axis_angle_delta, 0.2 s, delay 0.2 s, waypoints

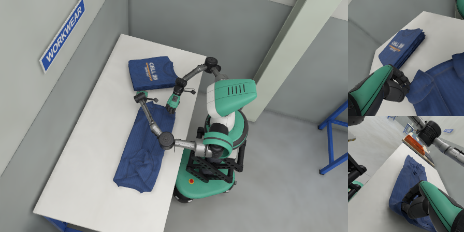R 372 -74 911, 1 8 -100, 14 99 8, 0, tips 14 43 122, 18 57 125, 4 56 124, -12 52 122, -27 54 110. L 588 -81 910, -1 3 -100, -13 99 3, 0, tips 15 -47 121, 21 -58 126, 4 -56 125, -13 -51 122, -28 -53 110. Base. Camera 311 1032 2623, 2 -53 -85, -96 -24 12

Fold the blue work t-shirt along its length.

right position: -0.2 3.9 3.3; rotation: -0.81 0.10 0.57 2.5; thumb: 0.4 2.3 -1.1; index: 0.2 -1.6 -0.6; middle: 0.1 -0.5 -0.2; ring: 0.0 0.0 0.0; little: 0.0 0.0 0.0
left position: 0.2 4.0 3.4; rotation: 0.99 0.07 0.10 1.4; gripper: 0.0; thumb: 0.3 -1.9 -1.0; index: -0.1 1.8 -0.8; middle: 0.1 0.7 -0.3; ring: 0.0 -0.1 0.0; little: 0.0 0.0 0.0
base: 0.0 0.0 0.0
